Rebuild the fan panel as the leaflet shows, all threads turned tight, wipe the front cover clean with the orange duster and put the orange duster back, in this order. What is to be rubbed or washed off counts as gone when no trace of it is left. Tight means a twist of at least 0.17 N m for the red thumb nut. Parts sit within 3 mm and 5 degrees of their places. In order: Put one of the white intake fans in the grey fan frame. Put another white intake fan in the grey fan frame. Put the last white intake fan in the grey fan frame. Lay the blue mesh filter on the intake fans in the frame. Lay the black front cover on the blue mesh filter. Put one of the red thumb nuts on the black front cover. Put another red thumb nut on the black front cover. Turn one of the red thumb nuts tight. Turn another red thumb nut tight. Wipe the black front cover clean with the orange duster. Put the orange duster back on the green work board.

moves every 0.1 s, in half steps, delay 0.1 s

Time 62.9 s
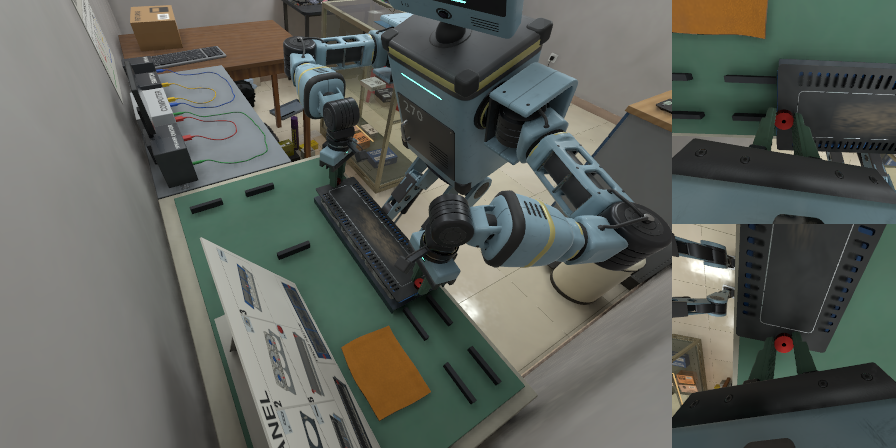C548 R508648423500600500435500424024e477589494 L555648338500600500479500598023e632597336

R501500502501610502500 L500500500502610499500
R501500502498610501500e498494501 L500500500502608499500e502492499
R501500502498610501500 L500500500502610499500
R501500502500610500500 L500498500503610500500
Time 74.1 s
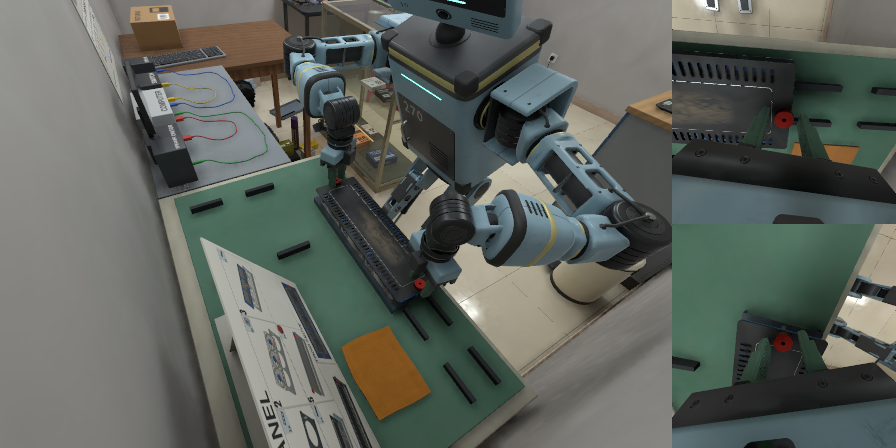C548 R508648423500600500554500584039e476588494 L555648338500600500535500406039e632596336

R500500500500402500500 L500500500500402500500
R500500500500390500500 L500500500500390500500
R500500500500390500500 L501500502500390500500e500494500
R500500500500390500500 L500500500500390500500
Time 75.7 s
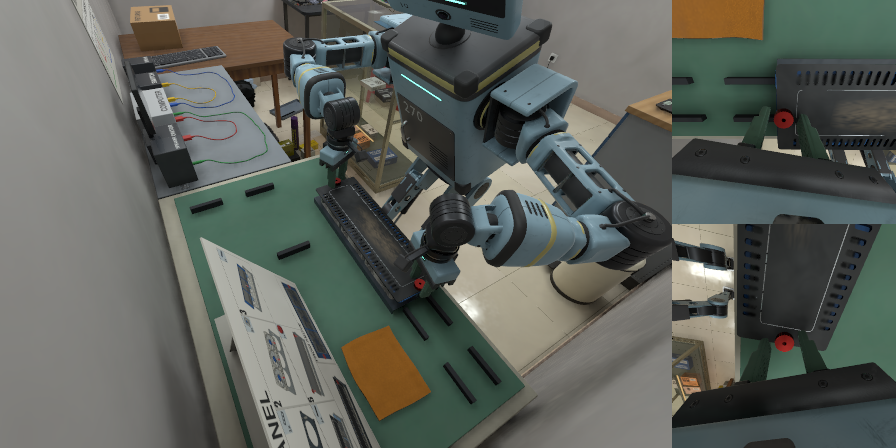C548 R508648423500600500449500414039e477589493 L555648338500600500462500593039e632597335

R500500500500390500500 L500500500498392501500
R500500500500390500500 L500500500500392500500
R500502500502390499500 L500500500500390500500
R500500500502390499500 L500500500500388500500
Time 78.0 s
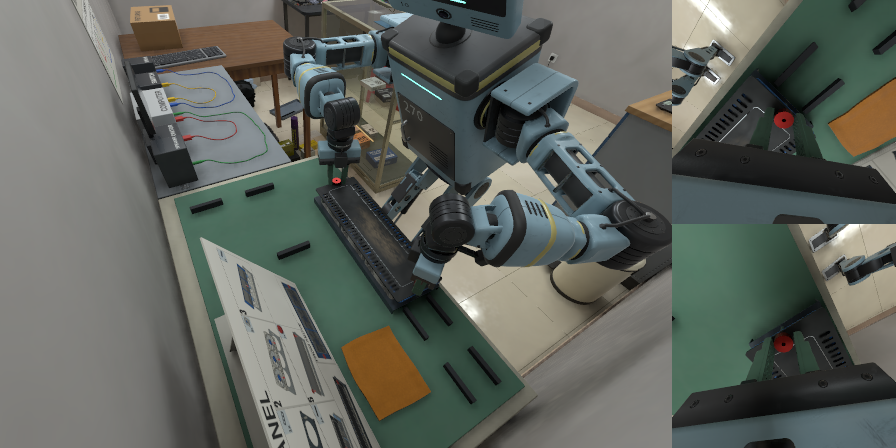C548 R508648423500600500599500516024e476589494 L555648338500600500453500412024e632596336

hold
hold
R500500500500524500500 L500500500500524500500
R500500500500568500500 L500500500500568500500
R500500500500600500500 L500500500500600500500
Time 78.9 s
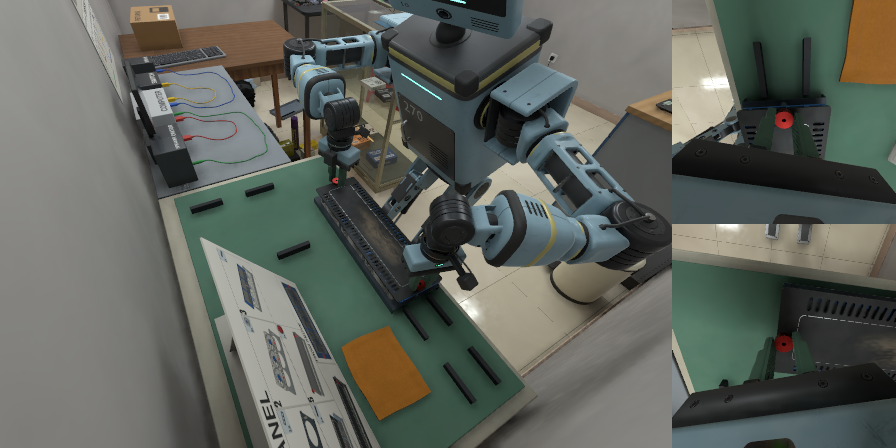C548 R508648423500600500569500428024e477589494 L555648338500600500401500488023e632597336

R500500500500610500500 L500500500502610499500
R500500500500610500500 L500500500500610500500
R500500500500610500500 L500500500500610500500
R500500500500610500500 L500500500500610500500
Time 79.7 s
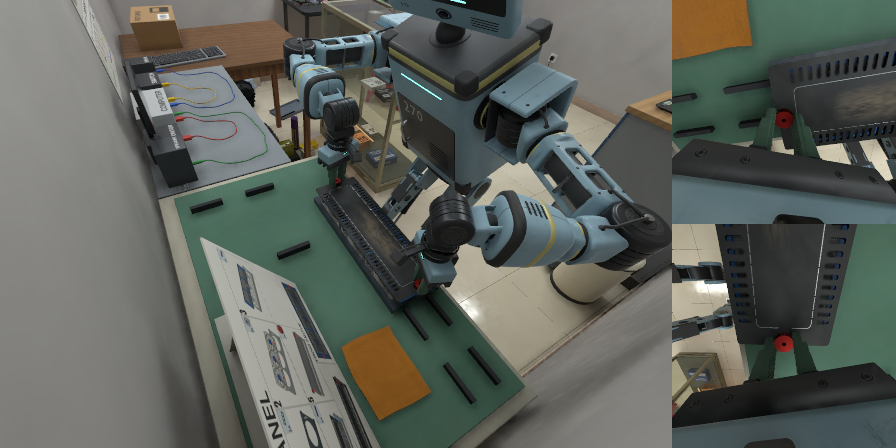C548 R508648423500600500421500439024e477589494 L555648338500600500499500600023e632597336

R501500502500608500500 L500500500502608499500e499494498
R501500502500608500500 L500500500502608499500
R501500502500610500500 L500500500500610500500
R501500502500610500500e500492500 L500500500500610500500
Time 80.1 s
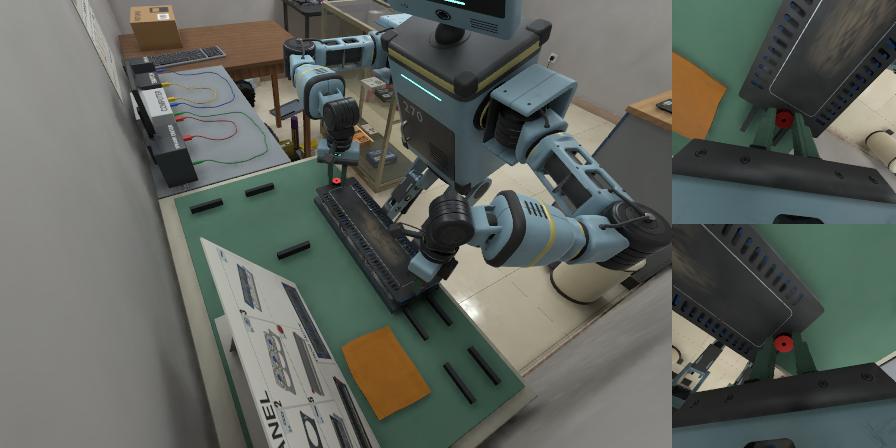C548 R508648423500600500402500518024e476589494 L555648338500600500574500568023e631596335

R501500502500608500500 L500500500502610499500
R501500502501610502500 L500500500502610499500
R501498502501610502500 L500500500502608499500
R501498502500610500500 L500498500500610500500
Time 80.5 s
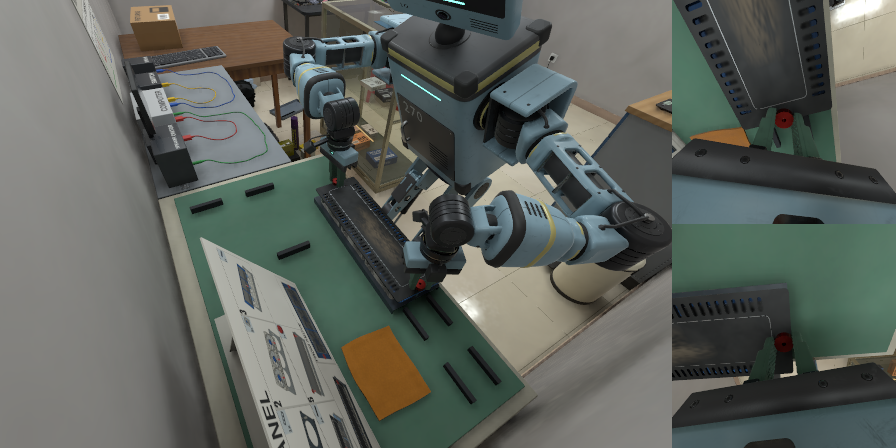C548 R508648423500600500457500590024e476589494 L555648338500600500598500480023e631597335

R501498502500608500500 L500498500500610500500e500494500
R501498502500610500500 L500498500500610500500
R500498500500610500500 L500498500500610500500
R500498500500584500500 L500498500500584500500
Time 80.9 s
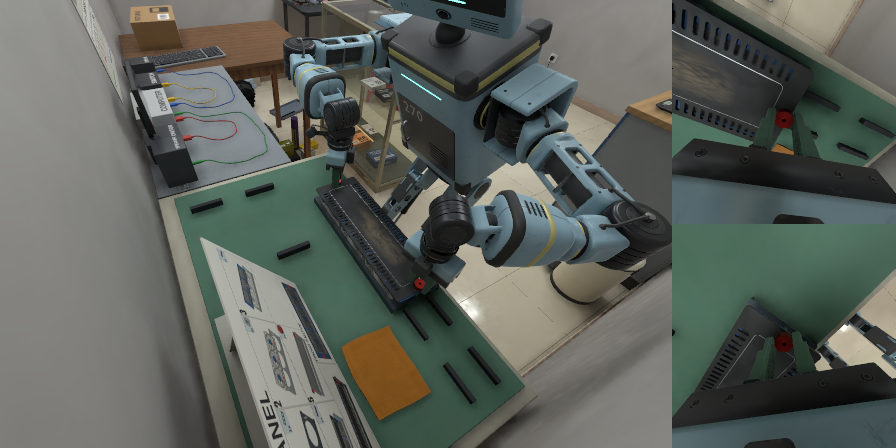C548 R508648423500600500528500596024e476589494 L555648338500600500560500420023e632596335

R500498500500540500500 L500498500500540500500
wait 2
R500498500500500500500
hold
R500498500500500500515 L500498500500500500516
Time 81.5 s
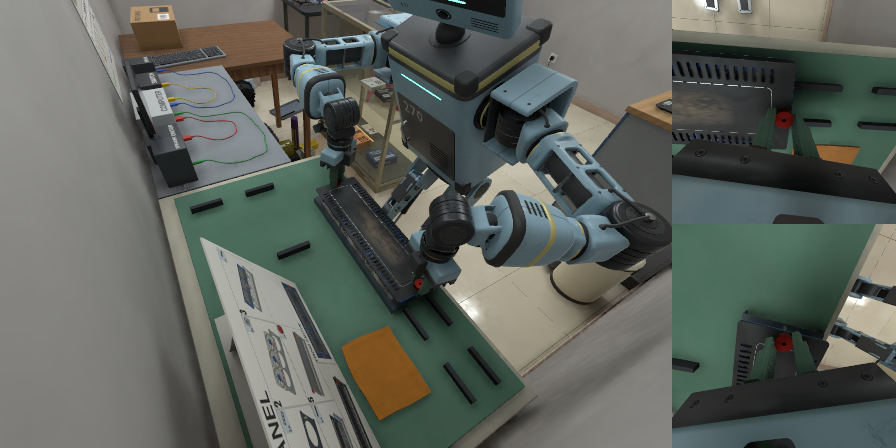C548 R508648423500600500554500584024e476589494 L555648338500600500535500406023e632596336

hold
hold
hold
R500502500500476500500 L500502500500476500500
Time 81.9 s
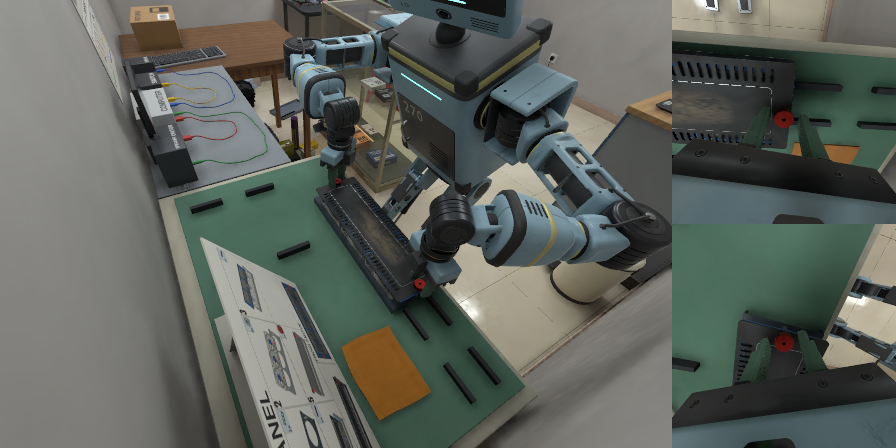C548 R508648423500600500554500584039e476589494 L555648338500600500535500406039e632596336

R500502500500430500500 L500502500500430500500
R501500502500400500500 L501500502500400500500
R500500500500392500500e500494500 L501500502500392500500
R500500500500392500500 L500500500500392500500
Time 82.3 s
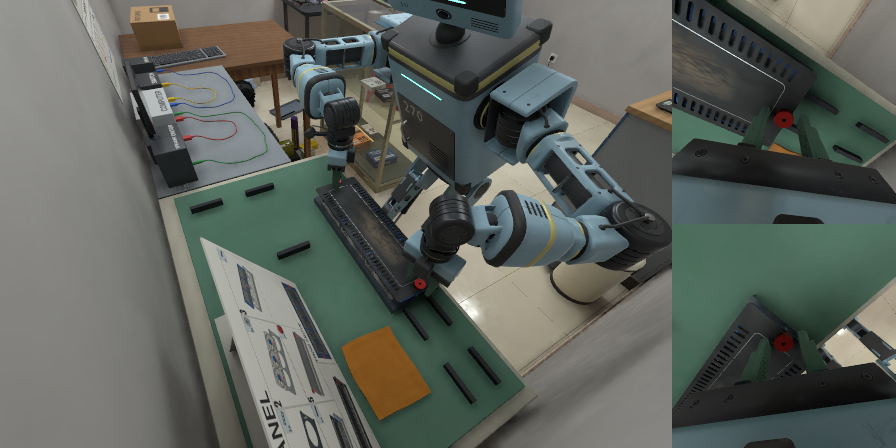C548 R508648423500600500502500600039e476589494 L555648338500600500579500438039e632597336

R500500500502390499500 L500500500500390500500e497496500
R500500500502390499500 L500500500500390500500
R500500500500390500500 L500500500498390501500
R500500500500390500500 L500500500498390501500
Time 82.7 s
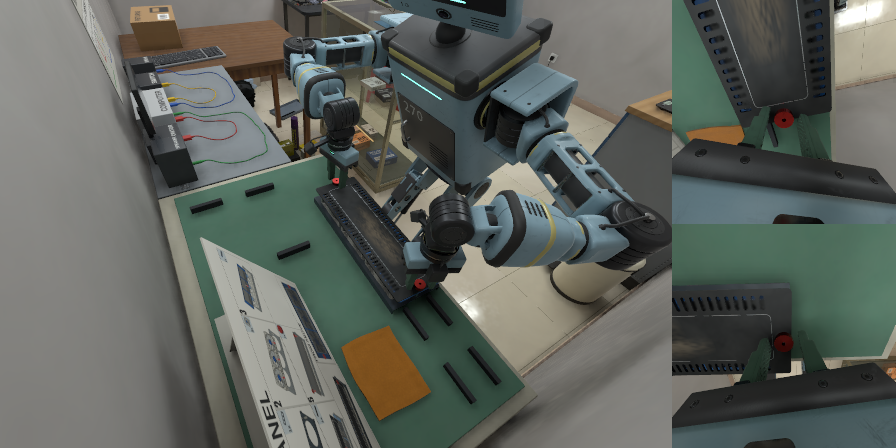C548 R508648423500600500420500560039e477589493 L555648338500600500596500528039e632597336

R500500500500390500500 L500500500500390500500
R500500500499390498500 L500500500500390500500
R500500500499390498500 L500500500500392500500e502492499
R500500500500390500500 L500500500500392500500
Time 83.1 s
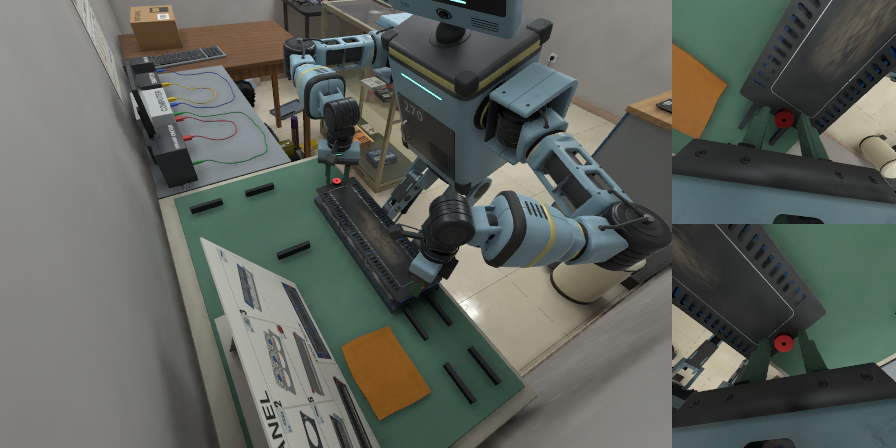C548 R508648423500600500400500491039e476589494 L555648338500600500553500585039e632597336

R500498500500392500500e500492500 L500498500498390501500
R500498500500392500500 L500500500498390501500
R500500500500390500500 L500500500500390500500
R500502500502392499500 L500502500500392500500
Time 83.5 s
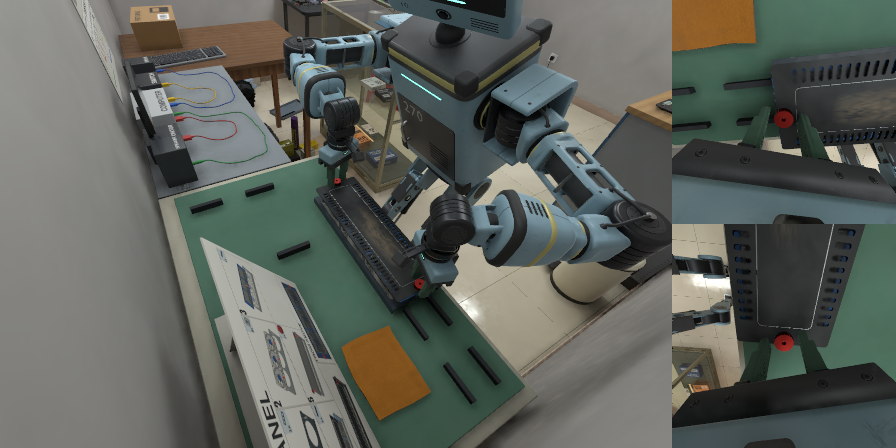C548 R508648423500600500440500420039e476588494 L555648338500600500472500596039e632596336

R500500500502390499500 L500500500497390500500
R500500500500390500500 L500500500500390500500
R500500500500390500500 L500500500500390500500
R500500500500390500500 L500500500500390500500
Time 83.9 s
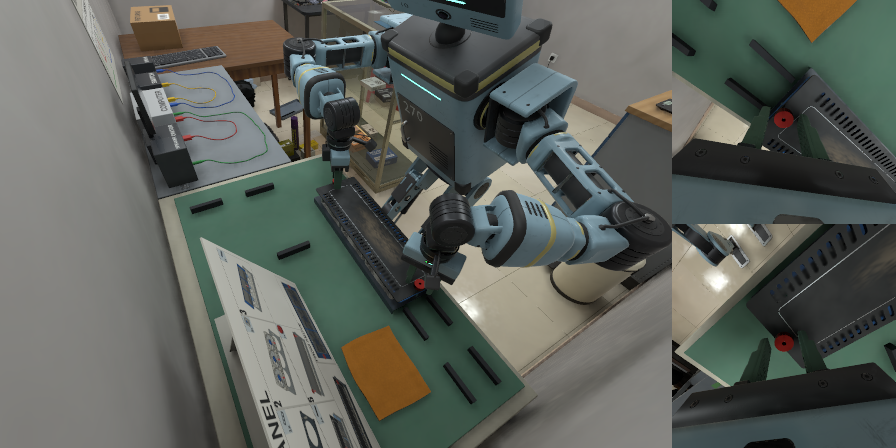C548 R508648423500600500530500405039e477589493 L555648338500600500406500534039e632597336

R500500500500390500500 L498500501498392501500
R500500500500390500500e500494500 L500500500500390500500e500496500
R500500500500392500500 L500500500500390500500
R500500500502392499500 L500500500500392500500
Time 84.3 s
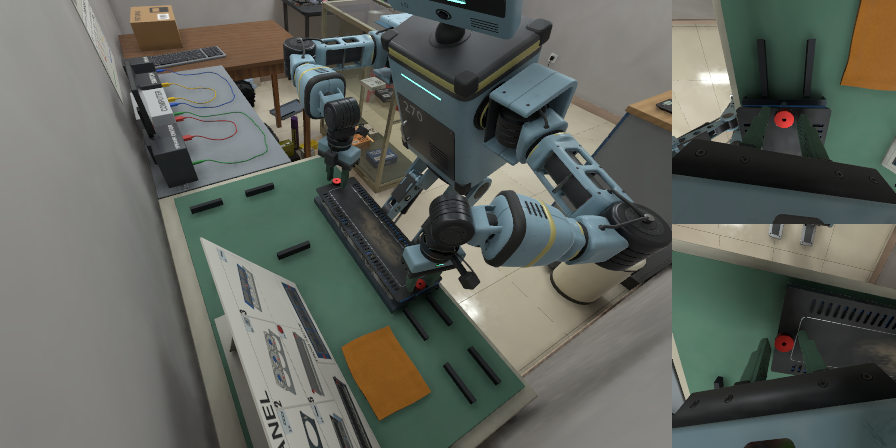C548 R508648423500600500591500458039e476589494 L555648338500600500412500452039e632597336

R500500500502392499500 L500500500500392500500
R500500500500414500500 L500498500500414500500
R500500500500460500500 L500500500500460500500
hold
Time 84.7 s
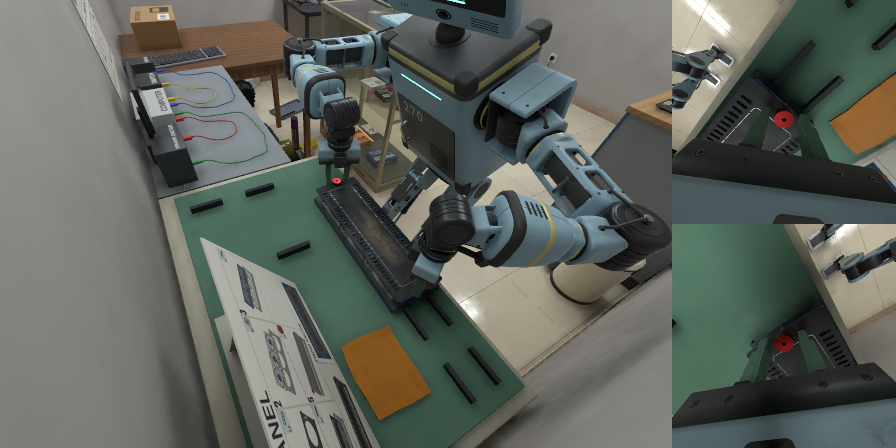C548 R508648423500600500599500515039e476589494 L555648338500600500453500412039e632597336

hold
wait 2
L500502500
hold
hold
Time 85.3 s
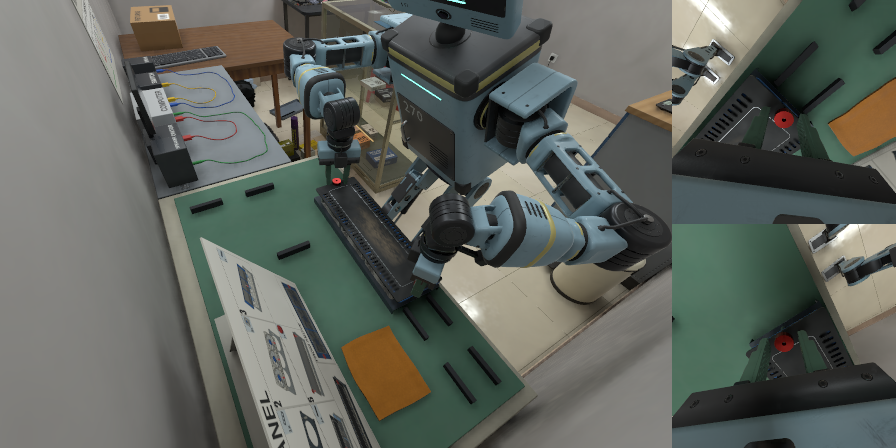C548 R508648423500600500599500516039e477589493 L555648338500600500453500412039e632597336

hold
R500500500500500500461 L501500502500500500461
hold
L500500500
hold
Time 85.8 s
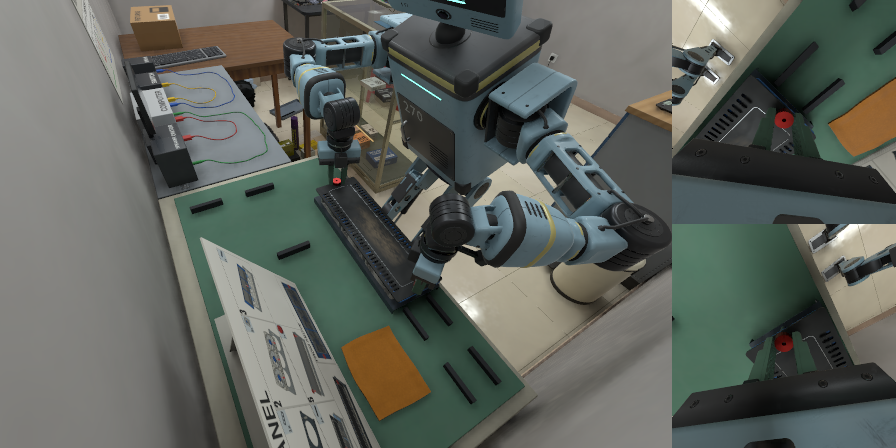C548 R508648423500600500599500516024e477589493 L555648338500600500453500411024e632597336

hold
hold
R500500500500524500500 L500500500500524500500
R500500500500568500500 L500500500500570500500
R500500500498600501500 L500500500502600499500
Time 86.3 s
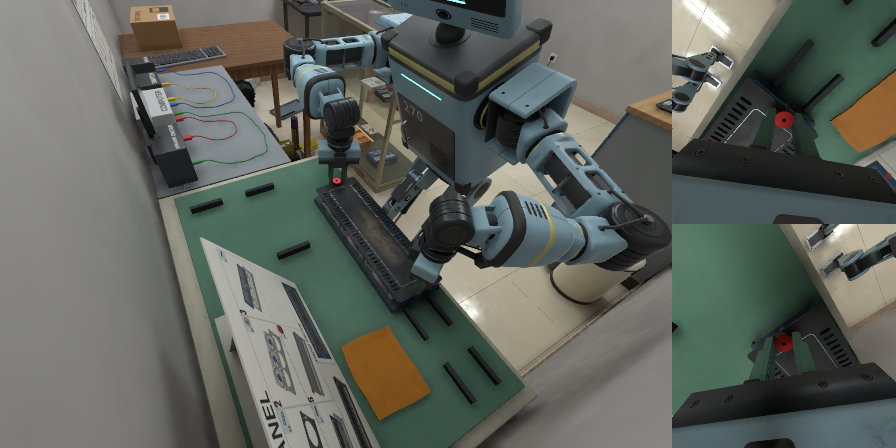C548 R508648423500600500600500502023e477589493 L555648338500600500441500419024e632597336

R500500500498610501500e500494500 L500500500500608497500e499494498
R500500500500610500500 L500500500500610500500
R500500500500608500500 L500500500500610500500
R500500500500608500500 L500500500500608500500
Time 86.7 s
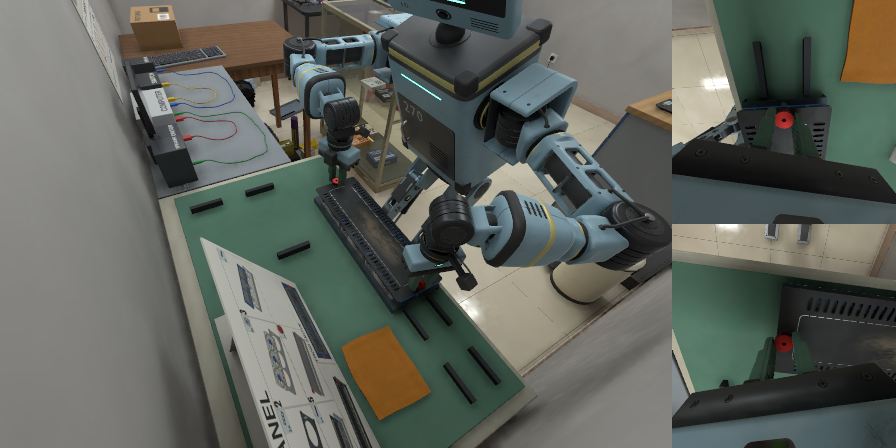C548 R508648423500600500569500428023e476589494 L555648338500600500401500489024e632597336

R500500500500610500500 L500500500500610500500
R500500500500610500500 L500500500502610499500
R500500500500610500500e500494500 L500500500502610499500
R500500500500610500500 L500500500500610500500
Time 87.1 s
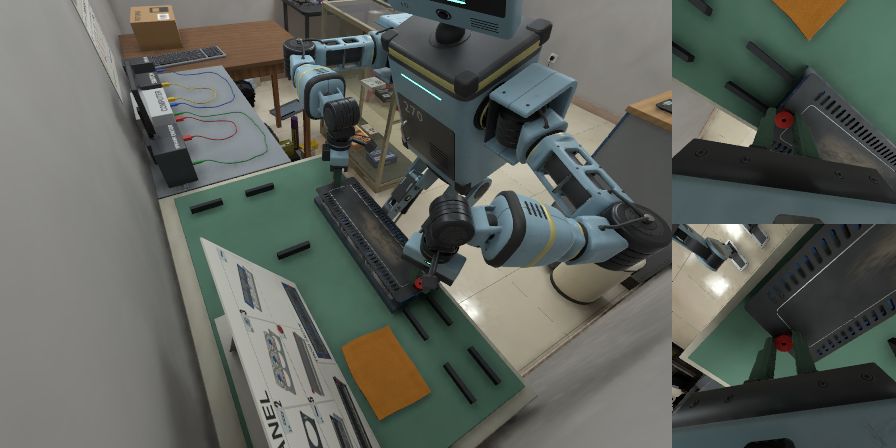C548 R508648423500600500493500400023e476590494 L555648338500600500425500566024e632597336

R500500500500610500500 L498500501500610500500
R500500500500610500500 L498500501500610500500
R500500500501610502500 L498500501502610499500e502492499
R500500500501610502500 L498500501502610499500
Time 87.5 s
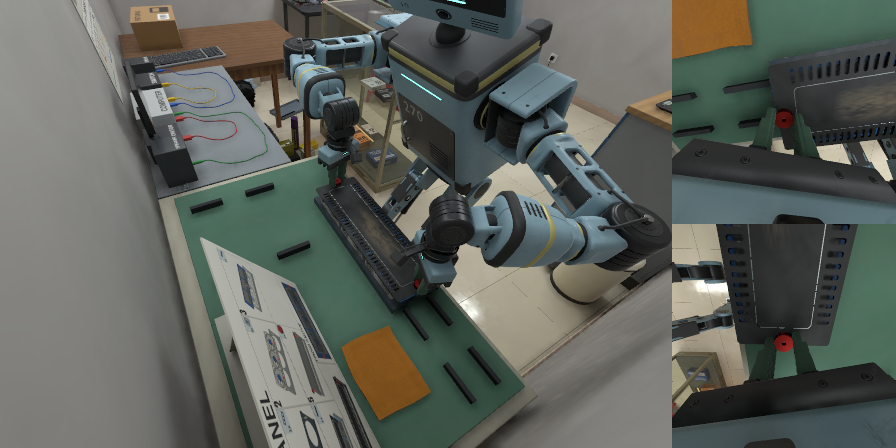C548 R508648423500600500421500439023e476589494 L555648338500600500499500600024e632597336

R500500500500610500500 L498500501503610500500
R500500500498610501500 L498500501503610500500
R500500500498610501500e500494500 L498500501500610500500
R500500500500610500500 L498500501500610500500
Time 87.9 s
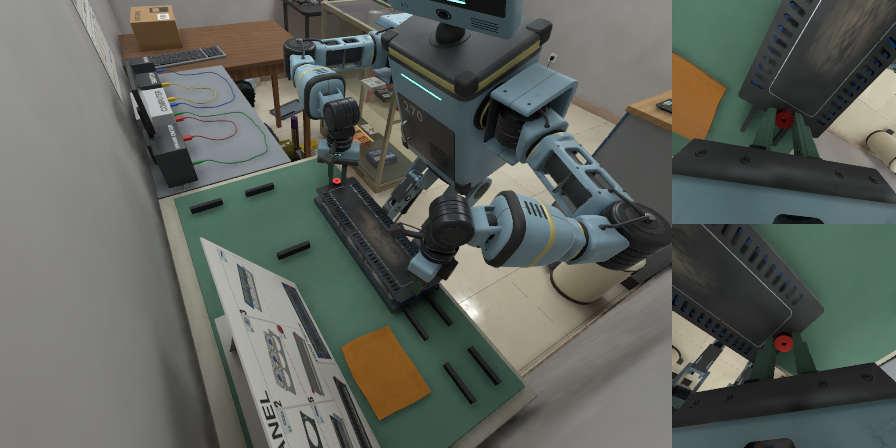C548 R508648423500600500402500518023e476590494 L555648338500600500574500568023e632597335

R500500500500610500500 L498500501502610499500
R500500500500610500500 L498500501502610499500
R500500500500608500500 L498500501502608499500
R500500500500608500500 L498500501502608499500
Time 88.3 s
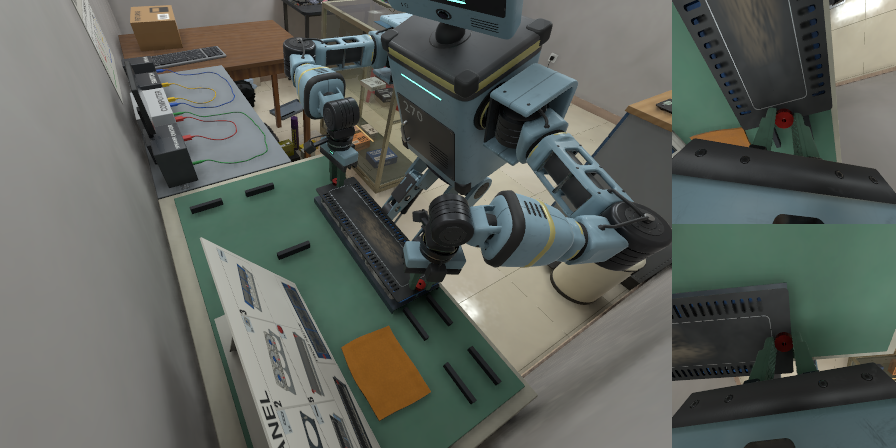C548 R508648423500600500457500590023e476589494 L555648338500600500598500480023e631597336

R500500500500610500500e500494500 L500500500502610499500
R500498500500610500500 L500498500502610499500
R500498500500610500500 L500498500502610499500e502490499
R500498500500586500500 L498498501500586500500
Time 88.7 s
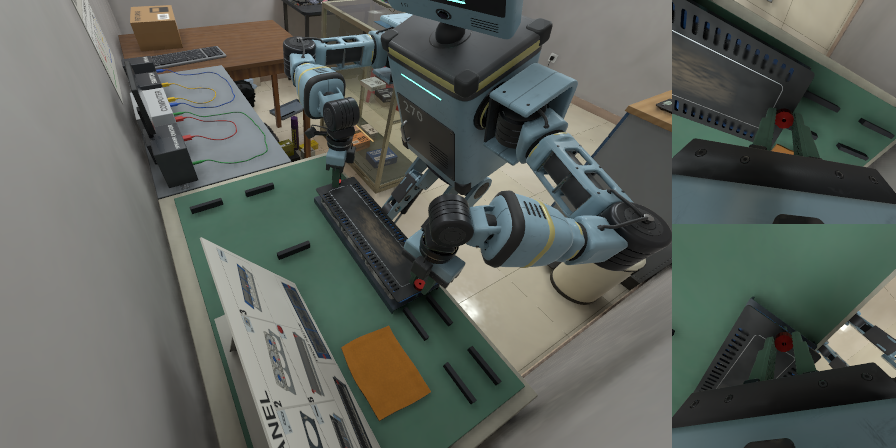C548 R508648423500600500528500596023e476589494 L555648338501600500559500420023e631597336

R500498500500540500500 L500498500500540500500
hold
hold
hold
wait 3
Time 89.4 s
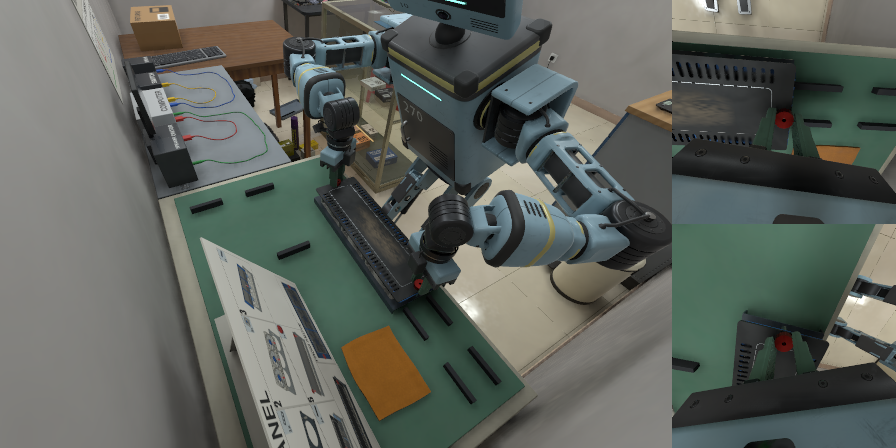C548 R508648423500600500554500584023e476589494 L555648338500600500535500406023e631596335

hold
R500496500500500500515 L500496500500500500516
hold
hold
hold
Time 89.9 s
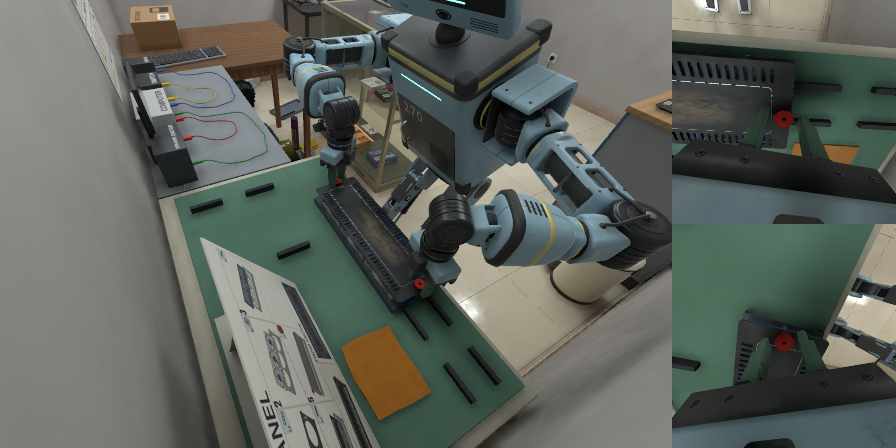C548 R508647423500600499554500584038e476589494 L555648338500600500535500406039e631596335

R500502500500476500500 L500502500500476500500
R500502500500430500500 L500502500500430500500
R501500502500400500500 L500500500498400501500
R500500500500392500500 L500500500498392501500
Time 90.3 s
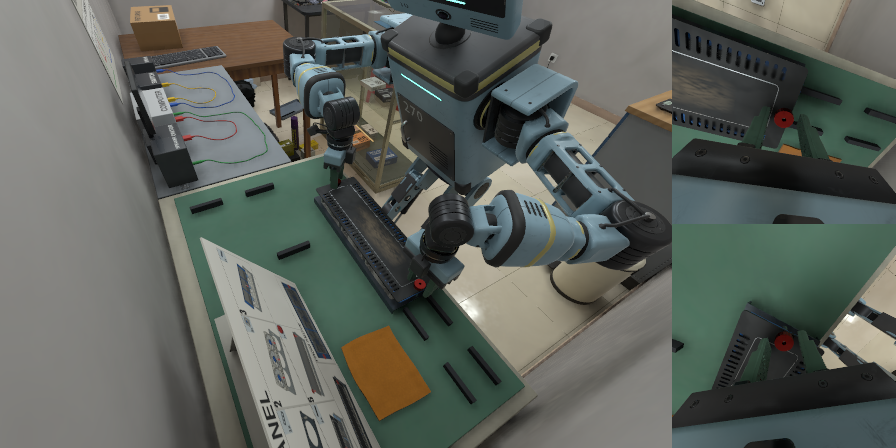C548 R508648423500600500522500598038e476589494 L555648338500600500565500424039e631596335

R500500500500390500500 L500500500500392500500
R500500500500390500500e500494500 L500500500500392500500
R500500500500392500500 L500500500498390501500
R500500500500390500500 L501500502498388501500
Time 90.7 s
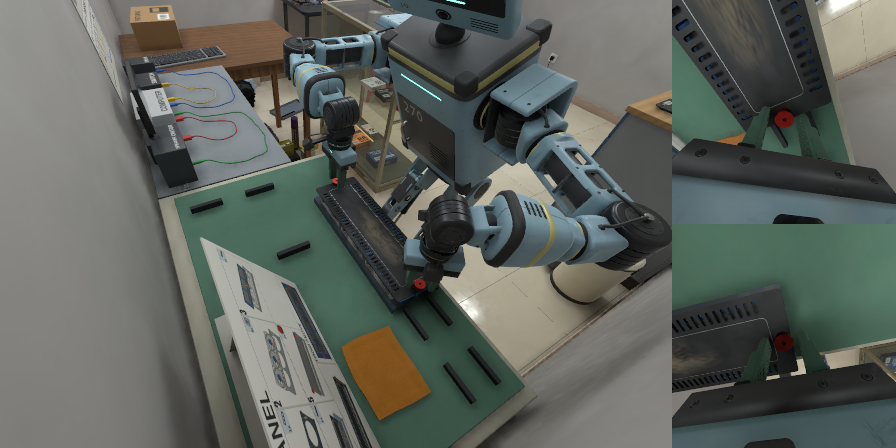C548 R508648423500600500442500582038e476589494 L555648338500600500600500496039e631597335

R500500500500390500500 L501500502500390500500
R500500500500390500500 L500500500500392500500e500496500
R500500500500390500500 L499500498498390501500
R500500500500392500500 L500500500498390501500
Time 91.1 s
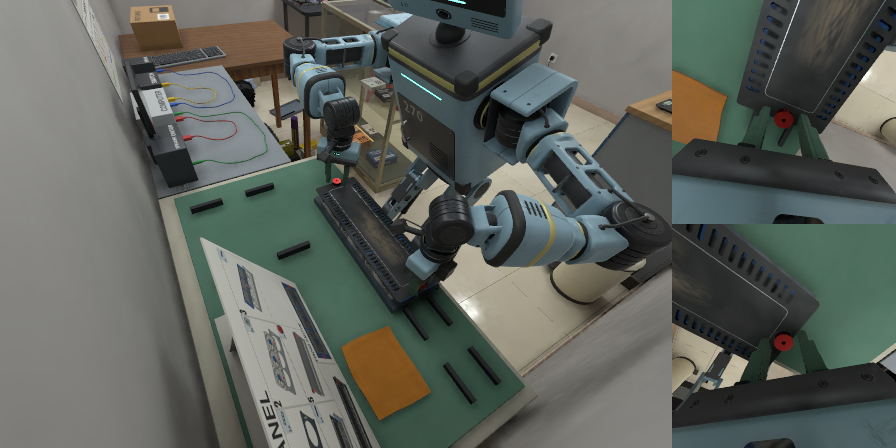C548 R508648423500600500401500511038e476589494 L555648338500600500569500572039e631597336

R500500500500392500500 L501500502500390500500
R500500500500390500500 L500500500500390500500
R500500500500390500500 L500500500498390501500
R500500500502390499500 L500500500498392501500
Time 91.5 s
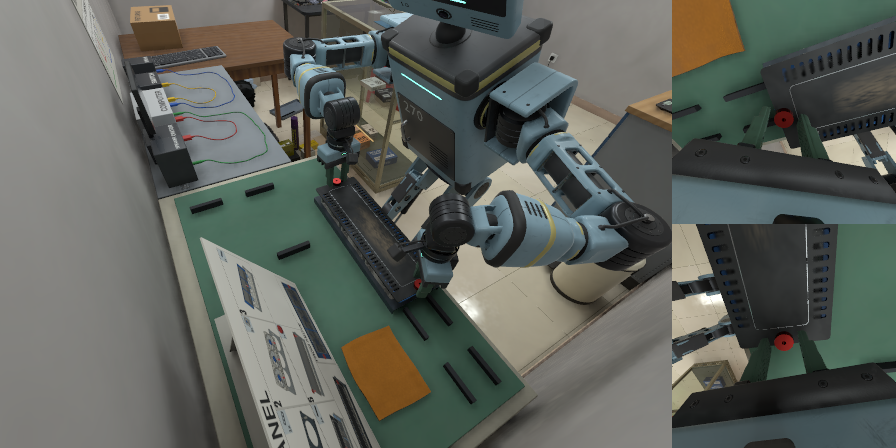C548 R508648423500600500425500434038e477589494 L555648338500600500493500600039e632597336

R500500500502390499500 L500500500500390500500e502492499
R500500500500390500500e500494500 L500500500500390500500
R500500500500390500500 L499498498498390501500
R500498500500390500500 L500500500498390501500
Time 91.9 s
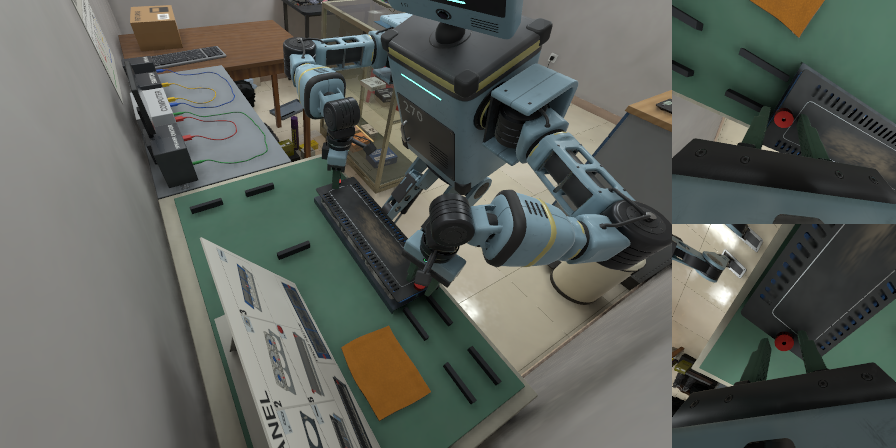C548 R508648423500600500509500400038e477589493 L555648338500600500415500553039e632596336

R500502500502390499500 L500502500500390500500
R500500500500392500500 L500500500500392500500
R500500500499390498500 L500500500500390500500
R500500500500390500500 L500500500500390500500
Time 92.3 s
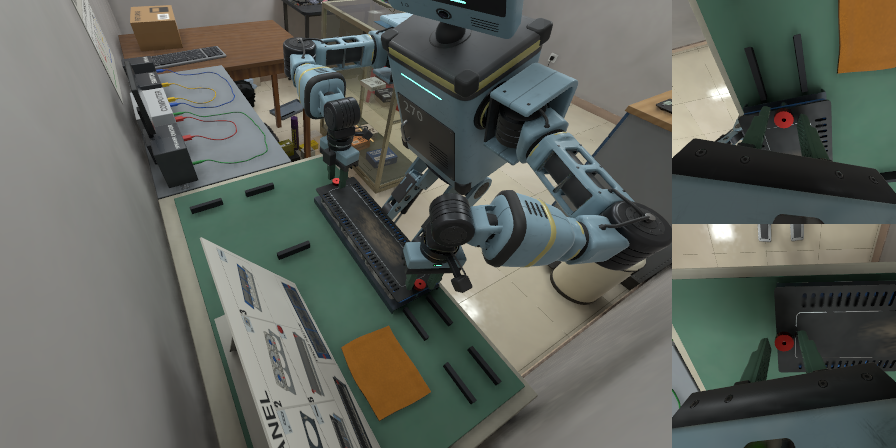C548 R508648423500600500574500432038e477589494 L555648338500600500402500482039e632597336

R500500500500392500500 L500500500500392500500
R500500500500390500500 L500500500500390500500
R500500500500416500500 L500500500500416500500
R500500500500460500500 L500500500500460500500
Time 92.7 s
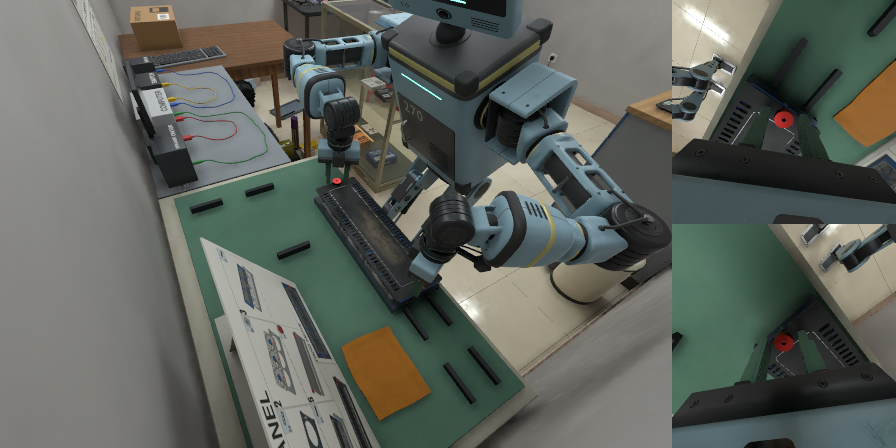C548 R508648423500600499599500512038e476590494 L555648338500600500450500414039e632598336

hold
hold
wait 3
R500502500 L498502501
hold
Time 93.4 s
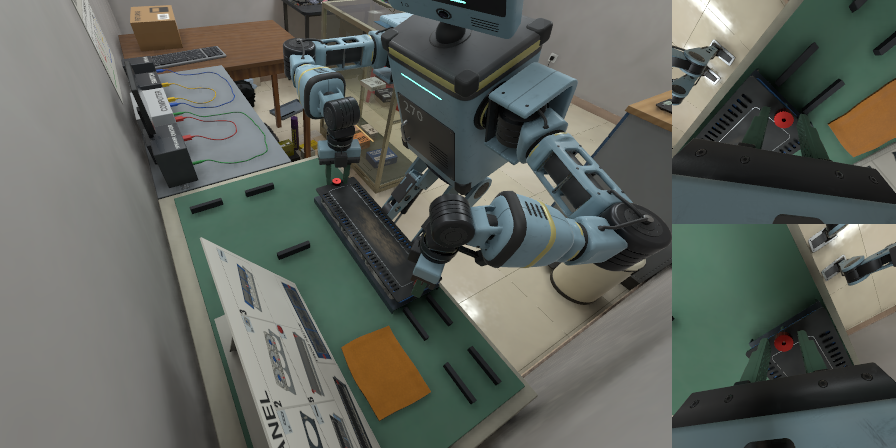C548 R508648423500600499599500516038e476590494 L555648338500600500454500411039e631598336

hold
hold
R500500500500500500461 L500500500500500500461
hold
hold
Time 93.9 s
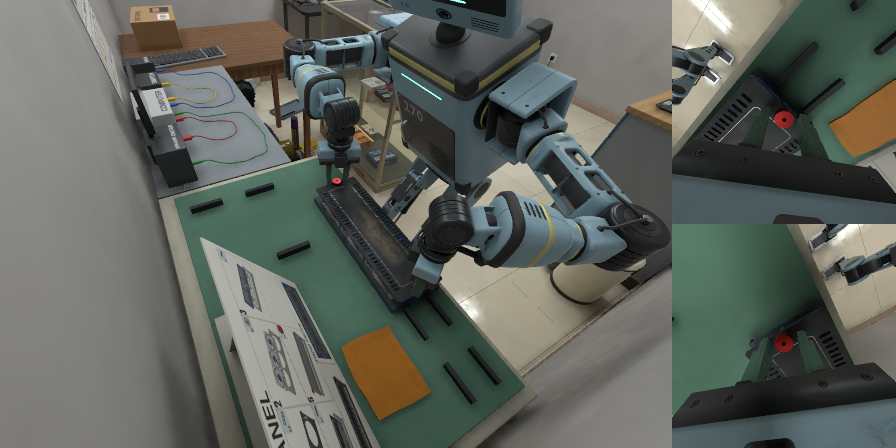C548 R508648423500600499599500516024e476590494 L555648338500600500454500411024e631598336

hold
hold
hold
R500500500500522500500e500492497 L500500500500524500500
R500500500500564500500 L500500500500564500500e502492499
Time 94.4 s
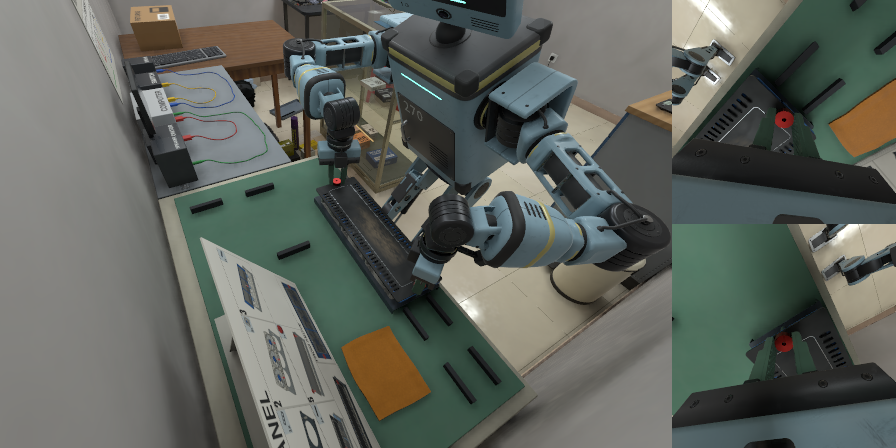C548 R508648423500600500600500509023e476589494 L555648338500600500447500415024e631598336

R500500500500594500500 L500500500500592500500
R500500500500600500500 L500500500500600500500
R500500500500602500500 L500500500500602500500
R500500500500604500500 L500500500500604500500
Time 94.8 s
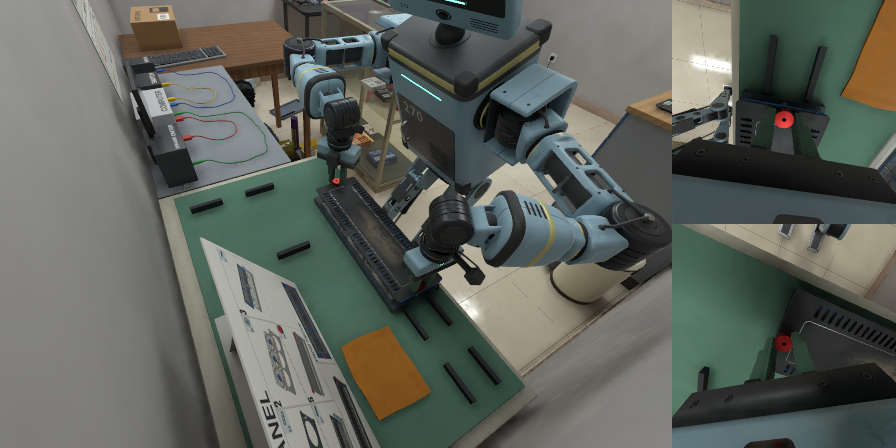C548 R508648423500600500585500448022e476589494 L555648338500600500407500463024e632597336

R500500500500602500500 L500500500500602500500
R500500500500602500500 L500498500502602499500
R500498500500602500500e502494499 L500498500502602499500
R500498500500602500500 L499498498500602500500
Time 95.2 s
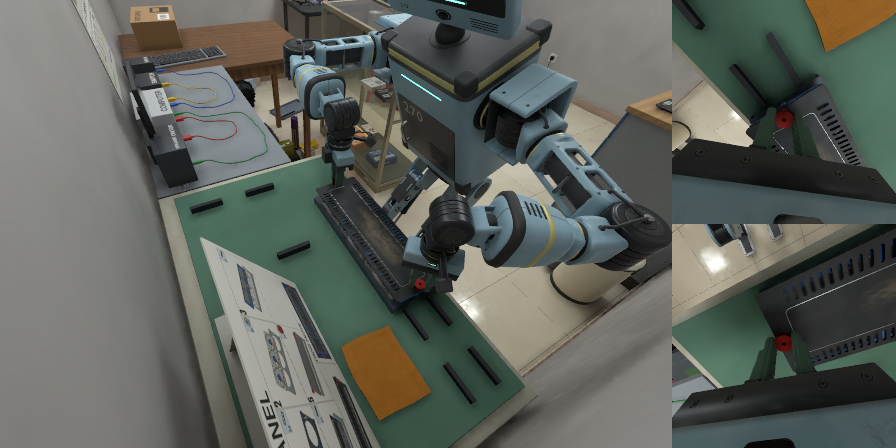C548 R508648423500600500524500403022e476590494 L555648338500600500408500540024e632597336

R500498500500602500500 L499498498500602500500
R498498501500602500500 L500498500500602500500
R498498501500602500500 L498498501500602500500
R498498501500604500500 L498498501500604500500
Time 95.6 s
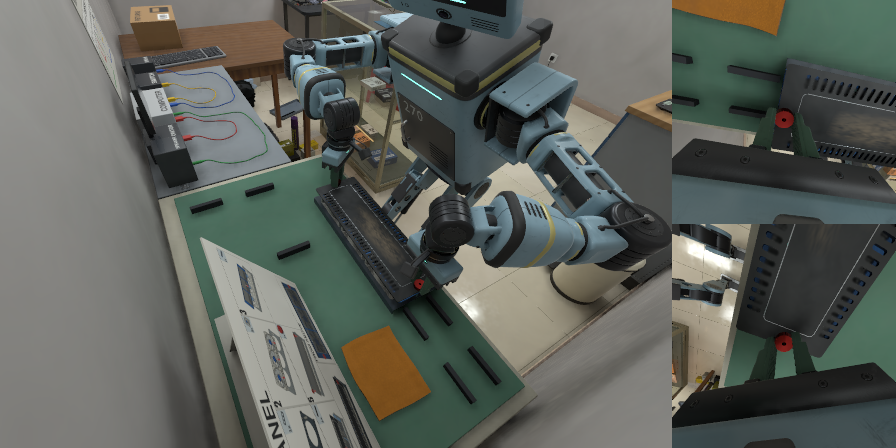C548 R508648423500600500441500420022e476590494 L555648338500600500472500596024e632597336

R500498500500604500500e500494497 L498498501501604502500e500494500
R500498500500602500500 L498498501503602500500
R500498500500602500500 L498498501502602499500
R500498500500602500500 L498498501500602500500
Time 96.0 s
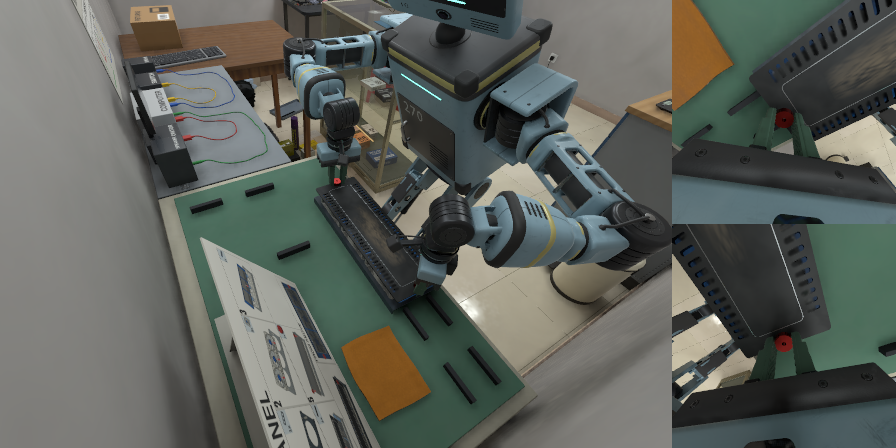C548 R508648423500600500401500485022e476589494 L555648338500600500547500588023e631597335

R500498500500580500500 L498498501500580500500
R500498500500538500500 L500498503500540500500
hold
hold
